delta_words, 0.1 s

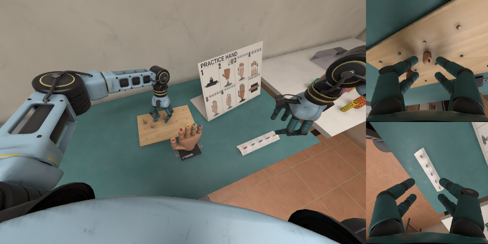R 350 366 231, 0 100 0, 14 0 99, 45, tips 19 -31 131, 19 31 131, -19 31 131, -19 -31 131. L -111 526 376, -5 95 -30, 99 0 -16, 33, tips 18 25 131, 19 -25 131, -19 -25 131, -19 25 131. Base. Camera 566, 0 83 55, 100 0 0

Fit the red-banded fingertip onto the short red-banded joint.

R right 0t500499500i500501500m500501500r500500500 L down 3 tipaway 0 open 1i500500500m500500500r500500500 B500500500
